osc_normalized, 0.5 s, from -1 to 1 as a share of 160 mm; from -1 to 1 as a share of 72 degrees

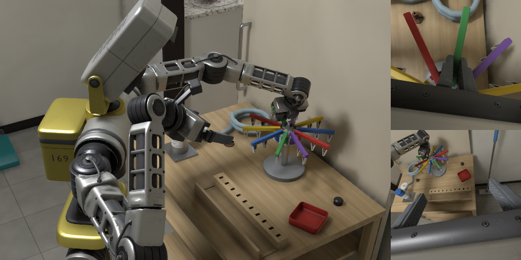R 320 -152 546, 58 60 -55, 70 -72 -5, 110. L 547 478 188, -17 50 -85, 94 33 0, 11. Base. Camera 368 -1201 1236, -6 83 -55, 100 8 1

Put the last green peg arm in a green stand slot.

[0.000, 0.000, 0.000, 0.000, 0.000, 0.000, -1.00, 0.005, 0.003, -0.034, 0.000, 0.000, 0.000, 1.00, 0.000, 0.000, 0.000]
